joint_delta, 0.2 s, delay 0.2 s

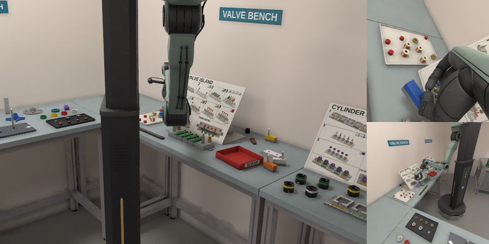R joints -89 18 98 -4 -78 6, 86 616 125, 1 2 -100, 12 99 2, 0, tips 22 43 128, 25 65 131, 8 54 75, -13 52 68. Torso joints 697. Base. Camera -63 -1244 666, 12 94 -31, 99 -12 3

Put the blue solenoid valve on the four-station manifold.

R581492554659441282501t501507497i502494496m500499501r500499500 B500500500
